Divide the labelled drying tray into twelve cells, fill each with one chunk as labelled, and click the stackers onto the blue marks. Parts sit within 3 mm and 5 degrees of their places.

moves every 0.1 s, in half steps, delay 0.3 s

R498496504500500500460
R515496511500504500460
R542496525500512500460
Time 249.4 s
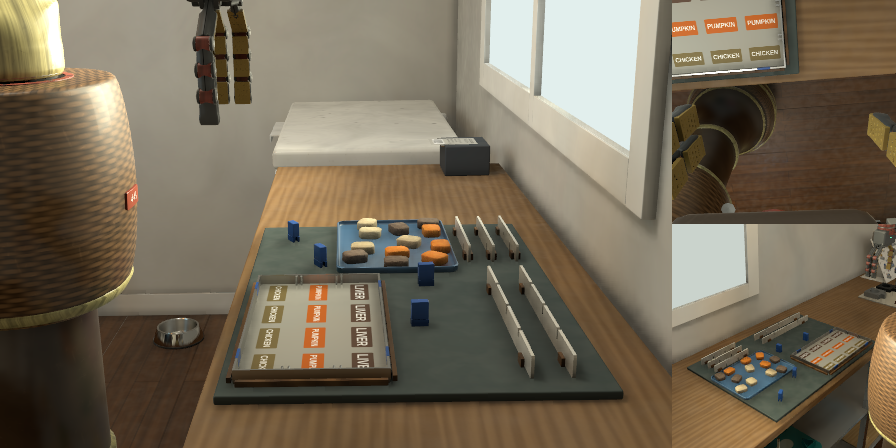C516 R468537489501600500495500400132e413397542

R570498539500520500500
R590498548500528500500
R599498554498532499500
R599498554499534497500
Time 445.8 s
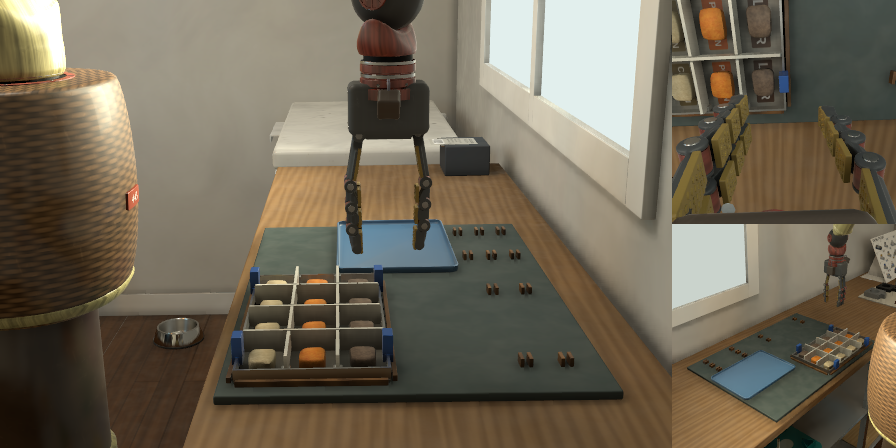C516 R515575499500600499600500500060e451430536

R497494503
R497494503
hold
hold
hold
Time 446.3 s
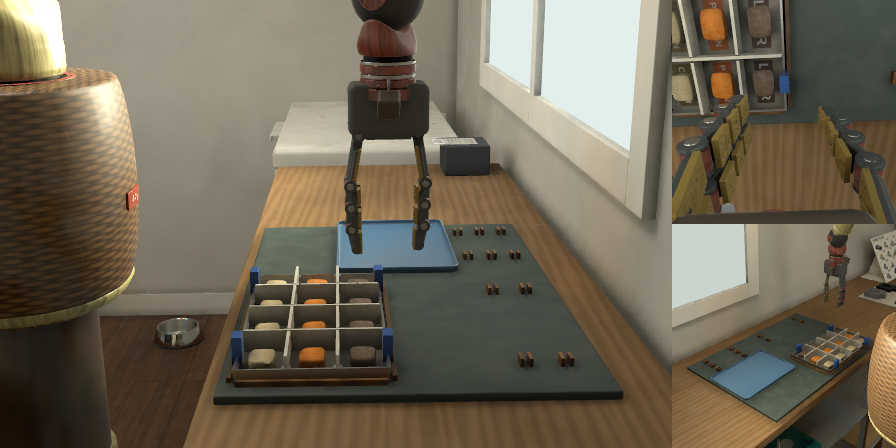C516 R515574500500600499600500500060e451430536

hold
hold
hold
hold
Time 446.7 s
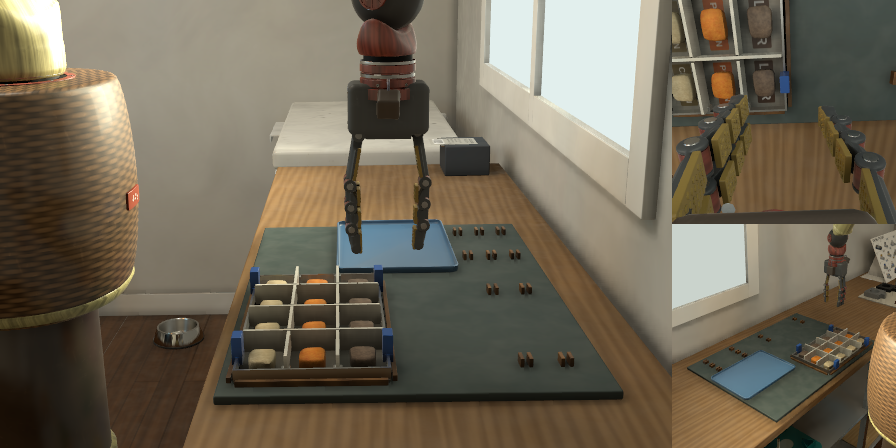C516 R515574500500600499600500500060e451430536

hold
hold
hold
hold
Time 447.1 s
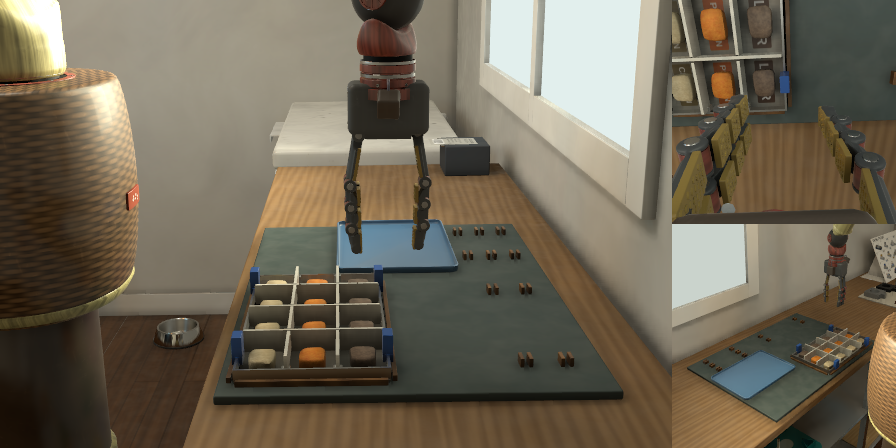C516 R515574500500600499600500500060e451430536

done
